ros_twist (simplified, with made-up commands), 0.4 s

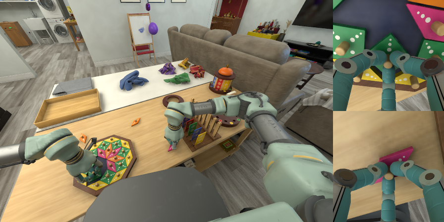R 429 -123 26, 0 0 -100, -64 -77 0, 7, tips 0 -10 147, 10 6 147, -12 7 147. L 358 262 36, 0 0 -100, 16 -99 0, 7, tips 0 11 147, 10 -6 146, -11 -6 146. Base. Head -12 43. Camera 106 -16 586, 71 -15 -68, -21 -98 0

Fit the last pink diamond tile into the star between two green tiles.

right_twist: {linear: {x: 0.000, y: 0.001, z: 0.051}, angular: {x: 0.00, y: 0.00, z: 0.00}}
right_gripper: {position: 0.000}
right_thumb: {thumb_x: 0.000, thumb_y: 0.000, thumb_z: 0.000}
right_index: {index_x: 0.000, index_y: 0.000, index_z: 0.000}
right_middle: {middle_x: 0.000, middle_y: 0.000, middle_z: 0.000}
left_twist: {linear: {x: -0.024, y: 0.005, z: 0.002}, angular: {x: 0.02, y: 0.00, z: -0.15}}
left_gripper: {position: 0.000}
left_thumb: {thumb_x: 0.000, thumb_y: 0.000, thumb_z: 0.000}
left_index: {index_x: 0.000, index_y: 0.000, index_z: 0.000}
left_middle: {middle_x: 0.000, middle_y: 0.000, middle_z: 0.000}
cmd_vel: {linear: {x: 0.000, y: 0.000}, angular: {z: 0.000}}
head: {pan: 0.00, tilt: 0.00}
